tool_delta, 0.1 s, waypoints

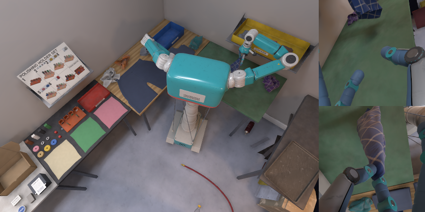R 569 1127 984, 1 100 -1, -97 1 24, 0, tips 0 -1 123, 75 0 122, 0 6 128, -85 0 118. L 201 1357 1110, 91 26 -33, -29 -19 -94, 36, tips 0 25 123, 95 0 110, 0 -25 123, -97 0 108. Base. Camera 2350, -7 89 45, 100 8 0

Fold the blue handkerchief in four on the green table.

R489518499500500483500t500512493i500500500m500474486r499500500 L502499508500503501501t500500500i502500498m500500500r500500500 B500500500
